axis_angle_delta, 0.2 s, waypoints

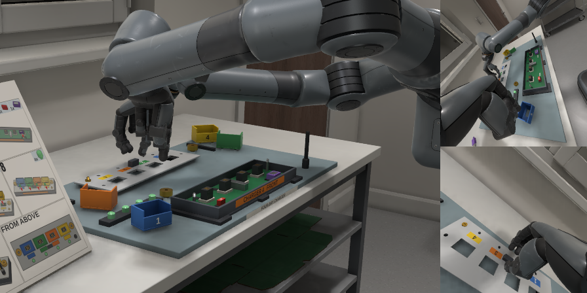R 727 51 66, 0 2 -100, 100 0 0, 23, tips 17 27 124, 25 66 124, 6 66 125, -13 40 67. L 486 327 156, 0 -1 -100, -46 89 -1, 0, tips 24 -43 81, 23 -47 124, 6 -44 75, -13 -40 67. Base. Camera -139 1297 476, 45 -85 -26, -88 -48 4

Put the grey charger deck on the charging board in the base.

right position: 0.1 0.0 -0.4; rotation: 0.67 -0.73 0.10 0.2; gripper: 2.3; thumb: 0.0 0.0 0.0; index: 0.0 0.1 0.1; middle: 0.0 0.0 0.0; ring: 0.0 0.0 0.0
left position: 0.0 0.0 0.0; thumb: 0.1 -0.1 0.0; index: 0.0 -0.1 0.0; middle: 0.0 0.0 0.0; ring: 0.0 0.0 0.0
base: 0.0 0.0 0.0
